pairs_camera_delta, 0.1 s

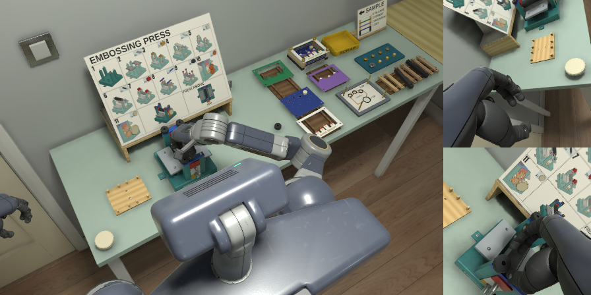R -112 19 1199, 0 58 81, -72 -56 40, 26, tips 12 28 123, 23 69 126, 6 69 125, -10 40 66, -21 39 59. L -520 199 995, 0 59 81, -48 71 -51, 33, tips 15 -23 124, 24 -71 126, 6 -71 126, -10 -40 66, -22 -39 59. Base. Camera 1124, 0 -59 -81

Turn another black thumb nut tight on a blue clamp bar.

R: position x=-3 y=+14 z=-10 rotation rx=-0.1 ry=+0.1 rz=-0.1 grip=+5 thumb thumb_x=+1 thumb_y=-4 thumb_z=+1 index index_x=+0 index_y=+0 index_z=+0 middle middle_x=+0 middle_y=+0 middle_z=+0 ring ring_x=+0 ring_y=+0 ring_z=+0 little little_x=+0 little_y=+0 little_z=+0 | L: position x=+0 y=+0 z=+0 grip=+1 thumb thumb_x=+0 thumb_y=+0 thumb_z=+0 index index_x=+1 index_y=+0 index_z=+0 middle middle_x=+0 middle_y=+0 middle_z=+0 ring ring_x=+0 ring_y=+0 ring_z=+0 little little_x=+0 little_y=+0 little_z=+0 | base forward=+0 left=+0 turn_left=+0.0
